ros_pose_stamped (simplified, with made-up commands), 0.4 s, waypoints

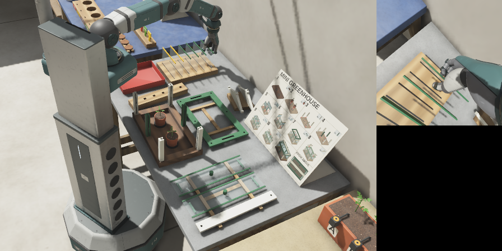R 692 -75 85, -54 27 -80, 71 -35 -60, 8, tips 16 42 124, 23 64 95, 5 66 99. Base. Camera -870 -1009 1233, 62 40 -68, 58 -82 5
pose: {position: {x: 0.6925, y: -0.0754, z: 0.0854}, orientation: {x: -0.805, y: -0.501, z: 0.169, w: 0.271}}
gripper: {position: 0.0080}
thumb: {thumb_x: 0.0157, thumb_y: 0.0421, thumb_z: 0.1237}
index: {index_x: 0.0229, index_y: 0.0642, index_z: 0.0947}
middle: {middle_x: 0.0053, middle_y: 0.0661, middle_z: 0.0993}
base: {forward: 0.0000, left: 0.0000, turn_left: 0.000}

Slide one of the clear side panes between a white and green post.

pose: {position: {x: 0.6896, y: -0.0735, z: 0.0827}, orientation: {x: -0.805, y: -0.501, z: 0.168, w: 0.270}}
gripper: {position: 0.0088}
thumb: {thumb_x: 0.0157, thumb_y: 0.0414, thumb_z: 0.1237}
index: {index_x: 0.0229, index_y: 0.0641, index_z: 0.0947}
middle: {middle_x: 0.0053, middle_y: 0.0660, middle_z: 0.0994}
